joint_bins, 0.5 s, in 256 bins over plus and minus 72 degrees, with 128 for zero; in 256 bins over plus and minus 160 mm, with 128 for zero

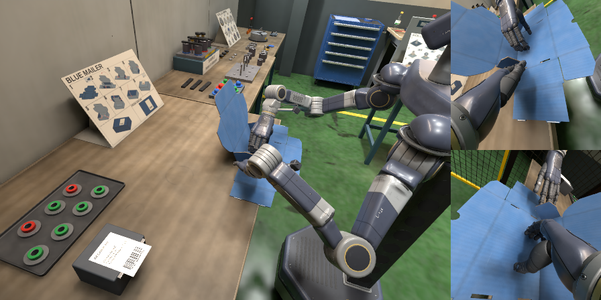R joints 25 58 -61 85 77 -81 -32, 479 -10 867, -4 3 -100, 17 99 2, 72, tips 15 3 124, 21 91 125, 4 89 125, -12 91 122, -27 92 108. L joints 57 56 -59 92 80 -91 -45, 474 226 876, 0 1 -100, -38 93 0, 28, tips 55 -104 74, 27 -141 100, 3 -152 103, -17 -142 102, -39 -122 86. Torso joints 495. Base. Camera 424 839 1481, 20 -77 -61, -95 -30 8

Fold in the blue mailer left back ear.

128 128 128 128 128 128 128 199 128 128 128 128 128 128 128 129 127 128 128 128 128 128 128 125 116 117 157 94 140 184 75 128 128 128 127 129 130 128 127 127 128 128 128 128 128 128 128 128 128 128
